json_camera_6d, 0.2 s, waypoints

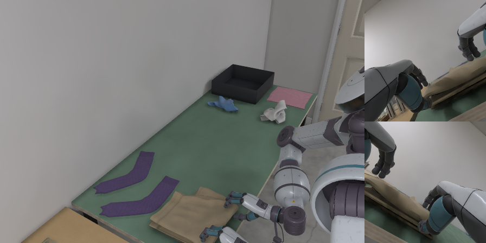R 209 368 1340, -60 36 71, -58 -81 -8, 41, tips 20 25 154, 29 87 154, 6 87 155. L 108 450 1199, -61 37 70, 58 81 8, 36, tips 21 -30 153, 30 -86 154, 6 -87 155. Base. Camera 1905, -2 -85 -52
{"right": {"position": [0.209, 0.368, 1.340], "rotation": [-0.548, 0.461, -0.698, -0.581, -0.810, -0.078], "gripper": 0.041, "thumb": [0.020, 0.025, 0.154], "index": [0.029, 0.087, 0.154], "middle": [0.006, 0.087, 0.155]}, "left": {"position": [0.108, 0.450, 1.199], "rotation": [0.536, -0.460, 0.708, 0.584, 0.808, 0.083], "gripper": 0.036, "thumb": [0.021, -0.030, 0.153], "index": [0.030, -0.086, 0.154], "middle": [0.006, -0.087, 0.155]}, "base": [0.000, 0.000, 0.000]}

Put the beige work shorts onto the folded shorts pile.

{"right": {"position": [0.234, 0.369, 1.329], "rotation": [-0.549, 0.458, -0.699, -0.583, -0.809, -0.072], "gripper": 0.037, "thumb": [0.022, 0.030, 0.153], "index": [0.029, 0.087, 0.154], "middle": [0.006, 0.087, 0.154]}, "left": {"position": [0.128, 0.454, 1.184], "rotation": [0.539, -0.457, 0.708, 0.583, 0.809, 0.078], "gripper": 0.036, "thumb": [0.021, -0.030, 0.153], "index": [0.030, -0.087, 0.155], "middle": [0.006, -0.087, 0.155]}, "base": [0.000, 0.000, 0.000]}
